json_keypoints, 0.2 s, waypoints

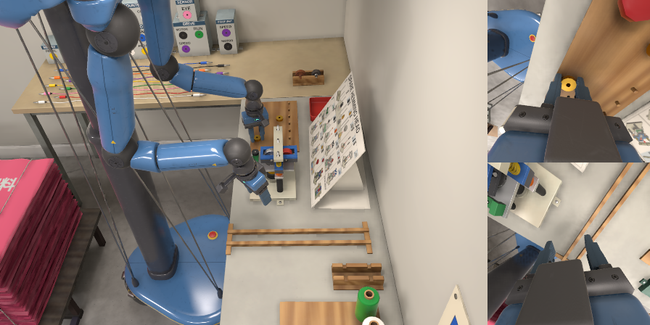R 354 -177 153, 19 18 -97, 68 -74 0, 60. L 323 237 23, 0 0 -100, 96 29 0, 29. Base. Camera 453 -1087 1175, -10 71 -69, 99 6 -9
{"right": {"points": [330.7, -197.9, 268.6, 326.5, -147.3, 152.8, 380.6, -205.9, 152.7]}, "left": {"points": [323.4, 237.4, 143.5, 346.5, 244.5, 23.4, 299.6, 230.3, 23.5]}, "base": [0.0, 0.0, 0.000]}

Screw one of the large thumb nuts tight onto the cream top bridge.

{"right": {"points": [330.4, -197.9, 268.9, 326.2, -147.4, 153.1, 380.3, -206.0, 153.0]}, "left": {"points": [323.5, 237.4, 156.2, 340.9, 242.8, 36.2, 305.4, 232.0, 36.3]}, "base": [0.2, 0.0, 0.000]}
